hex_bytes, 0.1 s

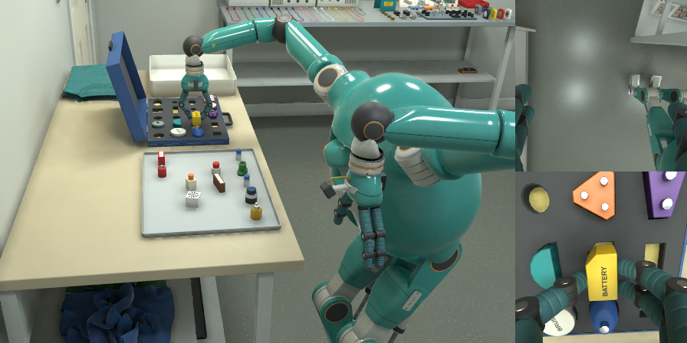R -180 762 1853, 1 100 1, 99 -1 16, 23, tips 0 -20 146, 12 21 146, -12 21 147. L 206 616 916, -1 100 0, -30 0 95, 126, tips 0 75 145, 12 -74 147, -12 -74 147. Base. Camera 827, 2 46 89, 100 -4 0

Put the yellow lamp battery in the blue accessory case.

80180081E800800800EE2800800800800800800800800800800800800800800800000800800800800800800800800800800800800
